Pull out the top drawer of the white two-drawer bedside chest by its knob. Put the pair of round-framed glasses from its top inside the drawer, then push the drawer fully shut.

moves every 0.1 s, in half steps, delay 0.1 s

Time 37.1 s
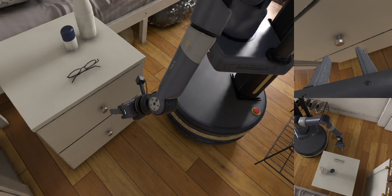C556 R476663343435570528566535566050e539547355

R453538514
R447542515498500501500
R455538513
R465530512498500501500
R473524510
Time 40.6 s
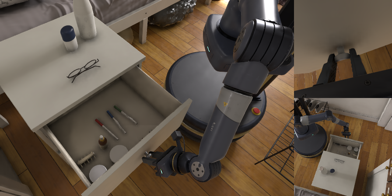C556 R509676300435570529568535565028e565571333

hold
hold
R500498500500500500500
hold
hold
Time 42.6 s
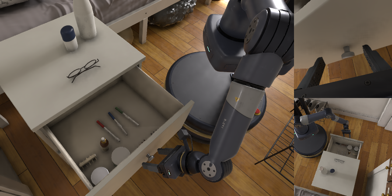C556 R513664297433570524562535570086e568558334

R527402492500482500500
R525404496500480500500
R522404502500478500500
R513406520500476500500
R503414539504474500500
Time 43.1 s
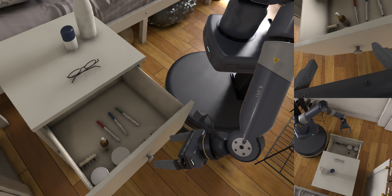C556 R519638298429570510546536581110e574532343

R487434559508476498500
R473458576512478496500
R463480583513482495500
R461496584512486493500
R465504571511490494500
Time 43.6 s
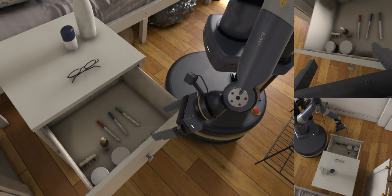C556 R512629317430572503530526592110e570516357

R474506553509494495500
R485504531505498497500
R494502514
hold
hold
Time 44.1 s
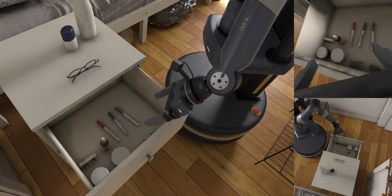C556 R508630325432573504528521594110e566514360

R483492514501492497460
R461484528503482494460
R441476543504472491460
R431472549502468492460
R421468556502466495463
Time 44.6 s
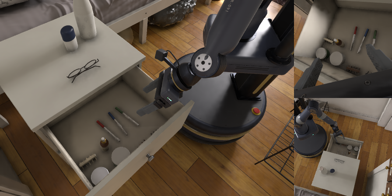C556 R496625333436576494511518598080e560509371

R418468558503466496500
R418472558503468501500
R417474556502466504500
R420480554503464505500
R422484553504464507500
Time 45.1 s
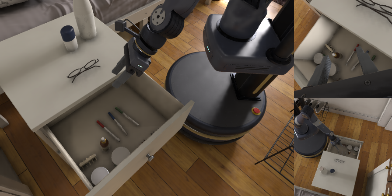C556 R473618348440576476479514597052e549505389

R427490551505464509500
R433494548505464509500
R437498543503466510500
R442502540504466512500
R447504536505466513500
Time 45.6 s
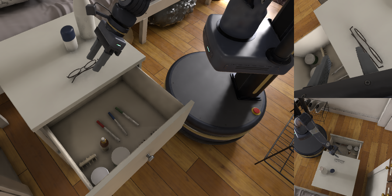C556 R455618360444572460447506585052e538510400

R452506533504468512500
R463506524503474510500
R477504517501482506500
R489502508500492504500
R497500504
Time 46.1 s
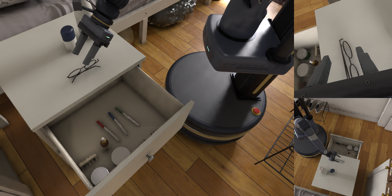C556 R446620366448570451431499572052e530515406

R501498502500500500500
hold
hold
R502522499
R502548499501498502500
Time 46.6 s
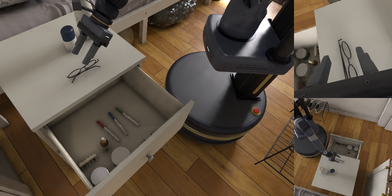C556 R446621366448570451431499572052e530516406

R501556497502496499500
R498548496501498497500
R497544495500498496500
R494538494
R497522495
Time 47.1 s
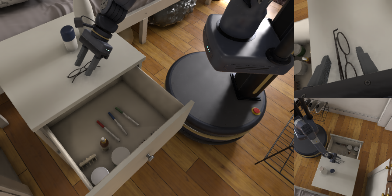C556 R445635365450571450429500570052e522526404

hold
R503498501
R501498502500500500473
R501498502
hold
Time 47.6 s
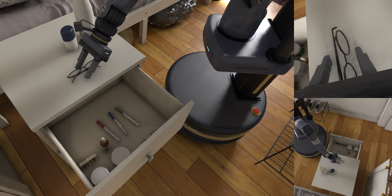C556 R445636365450571450429500570040e522526404

hold
hold
hold
R503494501
R507472501
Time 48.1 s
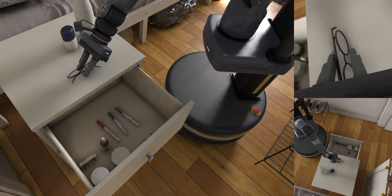C556 R445636365450571450429500570029e522526404

R514448501499500503500
R519438501498500505500
R516446500498500505500
R509468500
hold
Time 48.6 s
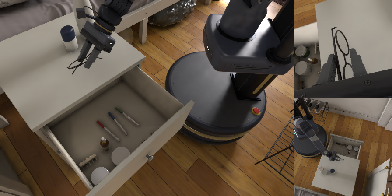C556 R448623365448569450429498570029e529517405

R501498502
R501498502
R503498501
R509498495499508498500
R514500488499518494500
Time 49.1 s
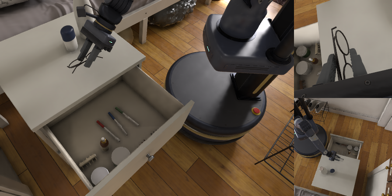C556 R449623364448569451431499572029e530516405

R520500482500526491500
R525500480499530489500
R529500478499534489500
R528502476497534490500
R530500475497534490500
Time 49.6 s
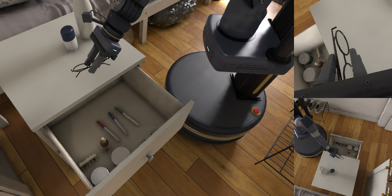C556 R455624358442574464454506588029e535513397

R532502476497536490500
R534502475498536492500
R533502473497536495500
R533500473496536497500
R535502472496536497500
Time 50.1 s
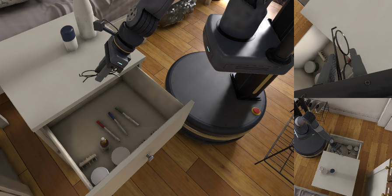C556 R464625351439577482486512598029e542512387

R537502471496536497500
R535504472496536497500
R534506475496536497500
R535508477497536499500
R534510479498536501500
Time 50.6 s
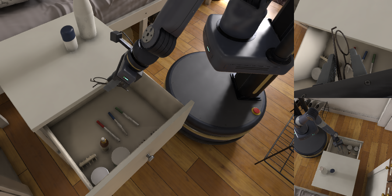C556 R474627343437578500521516597029e547513376

R534514479498536501500
R535520481498536501500
R537528485498536501500
R540542494503536501500
R540560503506536499500
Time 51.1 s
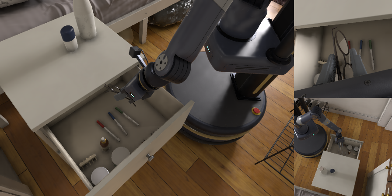C556 R484634338441578521552517584029e550521364

R532576521509534500500
R521586539512534498500
R509588554512532496500
R501584561512528496500
R497584565510526497500
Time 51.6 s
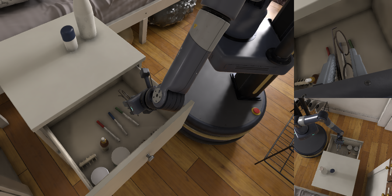C556 R488657349453576545575508565029e542540355

R495584566510526497500
R493586567510526497500
R493582563508524498500
R495580562506522499500
R495572555504518500500
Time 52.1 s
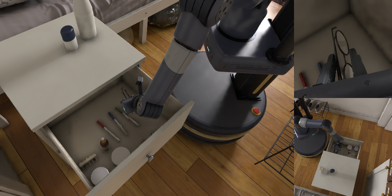C556 R486680366468573561589501546029e531562357

R495560546504514500500
R495544532503510501500
R495532525501508502500
R495524521500506500500
R497516511500504500500
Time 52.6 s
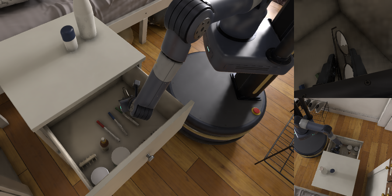C556 R484693375474571565593500537029e526575360

R499508503500502500516
hold
hold
hold
hold
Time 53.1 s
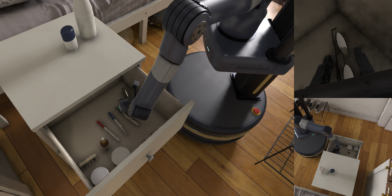C556 R484694376475571566593500536045e526576360

hold
R504476491498496501500
R507452480499494503500
R506434469499494503500
R506426465497494504500
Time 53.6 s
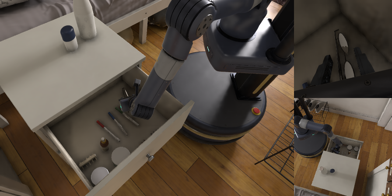C556 R485686372471571564592501540045e528568358

R507414458496492505500
R506406452494490506500
R505404450492490507500
R505402450491490509500
R506402447491490509500
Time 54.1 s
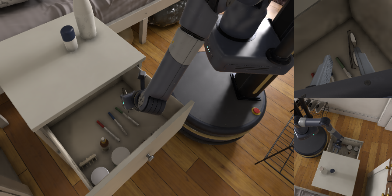C556 R487661359461573556588510547045e538545357

R509406445490490507500
R516414437490488507500
R526424429490486507500
R535442422495486507500
R547458414500486504500
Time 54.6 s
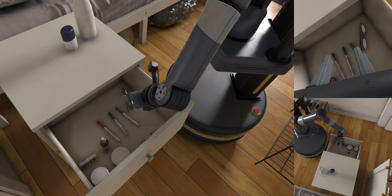C556 R493639340450574545580520556045e551529356

R554478414504486500500
R560488413508488498500
R563496414510490497500
R563500414510492497500
R564502413508492498500
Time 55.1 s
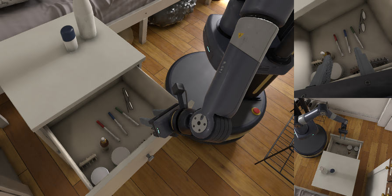C556 R509636317446572545574514566045e564535345

R564510416508494498500
R556534427507494496500
R544558442507496496500
R523582472509502495500
R503592501509506495500
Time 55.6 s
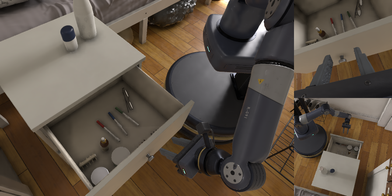C556 R523648299447570549572506569045e571555334

R478570528509508495500
R466538539507510496500
R467514536
R471504534
R465496537
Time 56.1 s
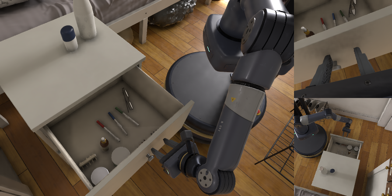C556 R516658307452568555576501565045e565563334

R454498550
R440498562
R433498570500502500500
R431498574
R431498574
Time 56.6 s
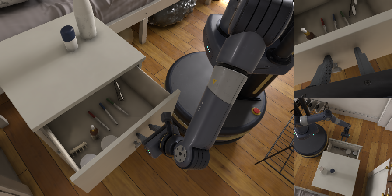C556 R500658323453569555576501565045e554556341

R431498574
R431498571
R433498570
R431498571
R438498565
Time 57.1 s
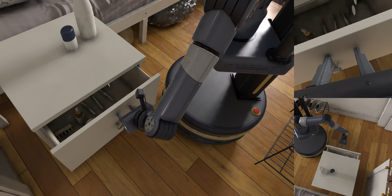C556 R481658341452568555576501564044e541552350

R444498557500500500500
R455498547
R465498537
R476498527
R484498520
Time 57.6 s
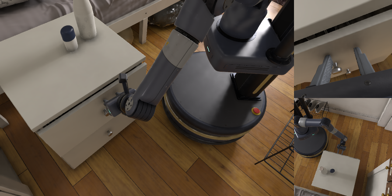C556 R470658353453568555576501565044e534552357

R487498514
R491498512
R493498508
R495498507
hold
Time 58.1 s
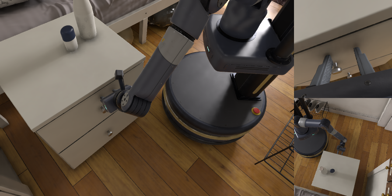C556 R468658355452568555576501565044e532552359

hold
R514488488
R533476469501502502540
R549464451500502500540
R551456447500500500540
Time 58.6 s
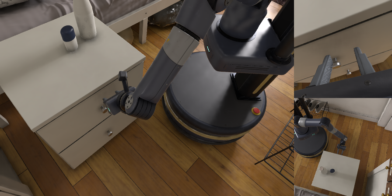C556 R473654350453568556577501564054e537548356

R550452450500500500536
R546454455
R536462465
R525474475
R512486489
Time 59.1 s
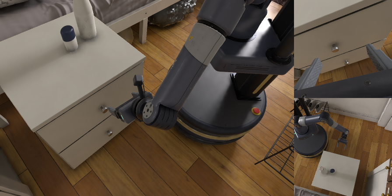C556 R484644339453568555577501564090e546542352

R505494497
R501498502
hold
hold
hold
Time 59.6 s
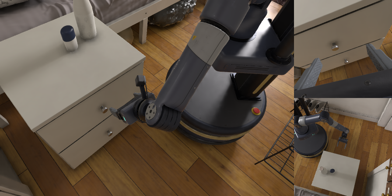C556 R485643338453568556577501564090e546541352

hold
hold
hold
hold
hold
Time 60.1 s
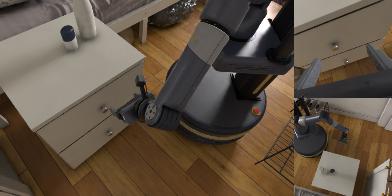C556 R485643338453568556577501564090e546541352

hold
hold
hold
hold
hold
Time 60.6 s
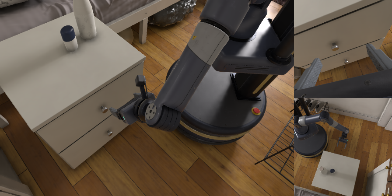C556 R485643338453568556577501564090e546541352

done
